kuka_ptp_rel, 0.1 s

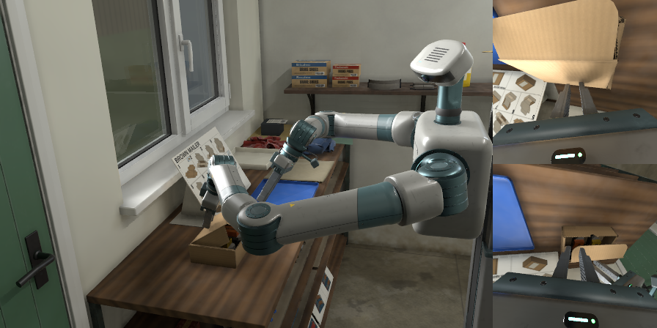R joints 82 33 -77 125 58 -87 93, 603 -55 157, 50 23 -83, -1 97 26, 22. L joints 81 28 -79 89 72 -69 64, 757 59 112, 38 -32 -87, 1 94 -34, 22. Torso joints 643. Base. Camera 166 1353 821, 31 -89 -34, -95 -31 -6

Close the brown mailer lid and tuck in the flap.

R: PTP_REL {A1 -0.10, A2 -2.33, A3 0.16, A4 -2.30, A5 1.65, A6 -0.05, A7 0.04}
